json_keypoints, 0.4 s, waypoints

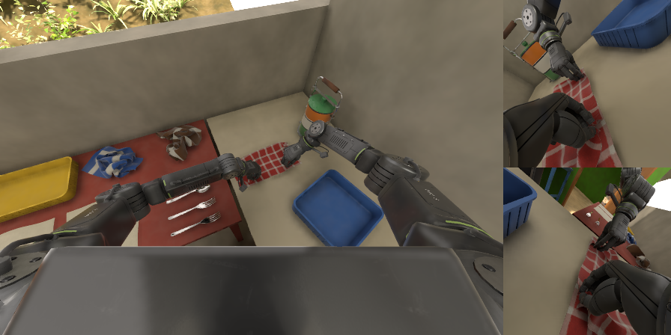R 516 -172 816, -1 0 -100, -26 97 0, 0, tips 14 39 101, 19 50 105, 5 48 104, -9 36 47, -18 35 43. L 447 -8 816, 0 0 -100, -58 82 0, 0, tips 14 -37 102, 20 -49 105, 5 -48 104, -9 -36 47, -18 -35 43. Base. Head 0 60. Camera 121 -1 1473, 50 0 -87, 0 -100 0
{"right": {"points": [516.7, -171.9, 935.6, 518.6, -181.9, 815.6, 513.4, -162.6, 815.6], "thumb": [14.3, 39.0, 101.2], "index": [19.3, 49.8, 104.8], "middle": [4.9, 48.2, 103.8], "ring": [-9.0, 35.8, 46.8], "little": [-18.5, 35.3, 42.7]}, "left": {"points": [447.0, -8.3, 935.6, 441.0, 0.2, 815.6, 452.6, -16.1, 815.6], "thumb": [14.4, -37.2, 102.3], "index": [19.9, -49.4, 105.4], "middle": [4.7, -48.2, 104.2], "ring": [-8.6, -35.8, 47.0], "little": [-18.1, -34.9, 43.1]}, "base": [0.0, 0.0, 0.000], "head": [0.000, 1.046]}

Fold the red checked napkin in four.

{"right": {"points": [516.4, -172.1, 933.7, 519.9, -188.0, 813.7, 511.5, -156.9, 813.7], "thumb": [12.3, 25.7, 104.4], "index": [20.4, 52.5, 104.9], "middle": [4.9, 52.8, 104.9], "ring": [-8.3, 33.6, 53.6], "little": [-17.5, 32.6, 48.4]}, "left": {"points": [447.0, -8.7, 933.4, 437.5, 4.6, 813.4, 455.9, -21.4, 813.3], "thumb": [12.5, -26.3, 104.4], "index": [20.1, -52.8, 105.3], "middle": [5.4, -52.5, 105.5], "ring": [-8.5, -34.1, 53.2], "little": [-17.2, -32.9, 49.2]}, "base": [0.0, 0.1, 0.000], "head": [0.002, 1.046]}
